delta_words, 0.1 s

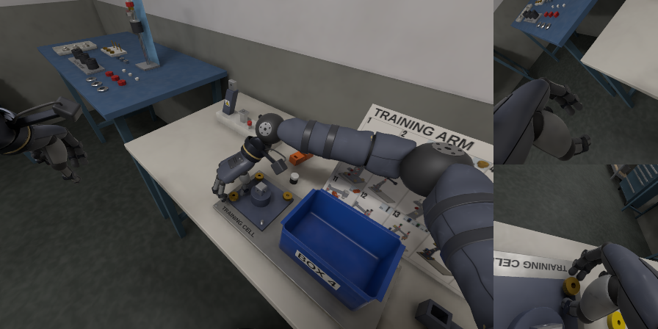R -37 479 366, 1 100 0, -95 1 -30, 35, tips 15 22 124, 24 72 125, 6 72 125, -10 40 66, -21 39 60. L -365 318 312, 0 100 1, 39 0 -92, 38, tips 15 -20 124, 24 -73 125, 6 -73 125, -10 -40 66, -22 -39 60. Base. Head 2 44. Camera 521, 0 70 72, 100 0 0

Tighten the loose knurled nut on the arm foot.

R left 1 ccw 26 open 1t500499500i500500500r500500499l500500500 L right 0 open 1t500500500i500501500m500499500r500500500l500500499
